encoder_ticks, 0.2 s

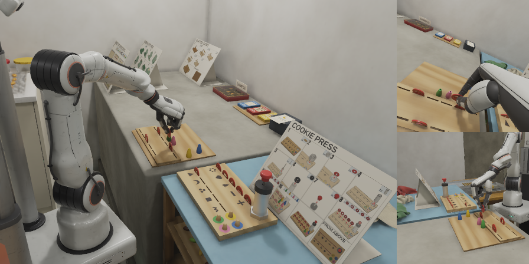R joints -32 -9 124 -53 46 73, 538 211 924, 12 18 -98, 92 -39 5, 0, tips 21 56 176, 23 76 178, 9 64 89, -14 61 80, -31 59 72. Torso joints 356. Base. Camera -196 -792 1520, 60 67 -44, 76 -65 6
1685,1942,3454,1440,2572,2880,0,21,56,176,23,76,178,9,64,89,-14,61,80,-31,59,72,356,0,0,2048

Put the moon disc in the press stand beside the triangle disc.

1752,1874,3491,1504,2555,2777,0,22,65,173,24,67,174,9,64,89,-14,61,79,-30,59,72,356,0,0,2048
